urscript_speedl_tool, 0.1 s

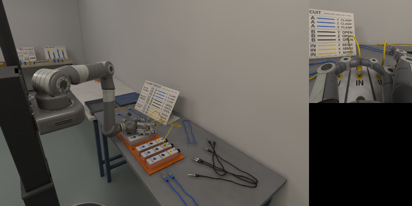R -41 660 1121, 87 6 50, 50 0 -87, 0, tips 0 -13 158, 30 94 176, 0 8 161, -30 94 176. Base. Camera 1619, 1 41 91, 100 -3 0

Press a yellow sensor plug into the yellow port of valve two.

speedl(in_tool([-0.018, -0.001, -0.011, 0.00, 0.00, 0.00]), a=5)
rq_move(255)
set_thumb([0.000, 0.000, 0.000])
set_index([0.000, 0.000, 0.000])
set_middle([0.000, 0.000, 0.000])
set_ring([0.000, 0.000, 0.000])
set_base([0.000, 0.000, 0.00])
